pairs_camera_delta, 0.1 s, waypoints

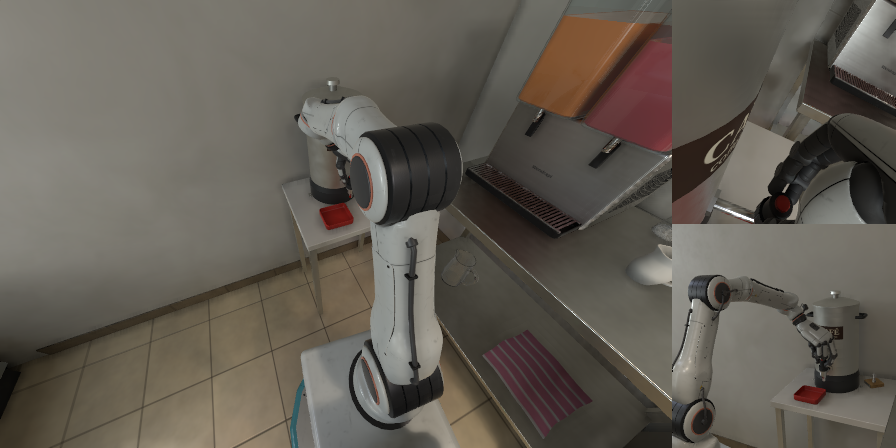R 57 -171 834, -7 56 82, 96 -18 20, 24, tips 21 44 177, 34 89 178, 9 90 178, -14 57 94, -30 55 85. Base. Camera 692, 0 -67 -74

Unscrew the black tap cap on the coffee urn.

position x=+0 y=+0 z=+0 rotation rx=+0.0 ry=-0.3 rz=-0.5 grip=-18 thumb thumb_x=+1 thumb_y=+13 thumb_z=-3 index index_x=-1 index_y=-4 index_z=-1 middle middle_x=-1 middle_y=-9 middle_z=-2 ring ring_x=+0 ring_y=+0 ring_z=-4 little little_x=+0 little_y=+0 little_z=-4 | base forward=-1 left=+1 turn_left=+0.0
